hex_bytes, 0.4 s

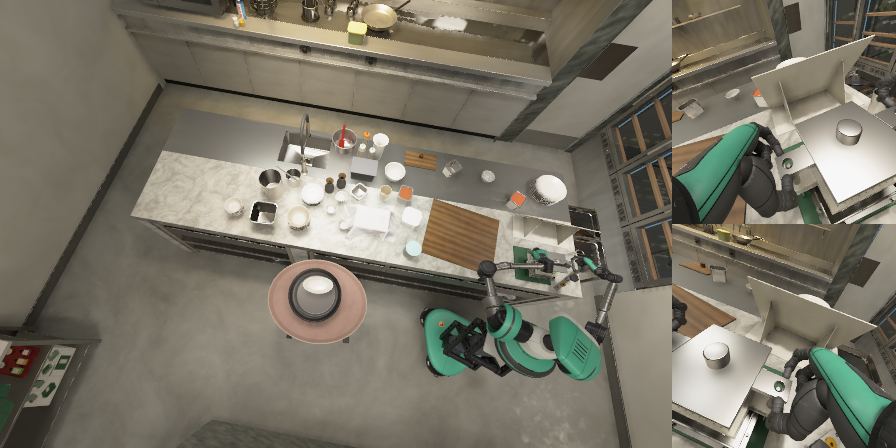R 1614 1706 425, -36 93 6, 17 0 99, 16, tips 21 25 107, 21 67 109, 6 45 63, -10 43 56, -22 42 51. L 1404 1704 460, 36 93 -7, -17 0 -98, 16, tips 17 -25 107, 17 -67 108, 6 -45 63, -10 -43 56, -22 -42 51. Base. Camera 1925, 5 93 37, 100 -5 0

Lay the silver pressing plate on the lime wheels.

7C1803898800800800FEC8008008008008008008008008008008008008008008007C9802897800800800FDC800800800800800800800800800800800800800800800800800800
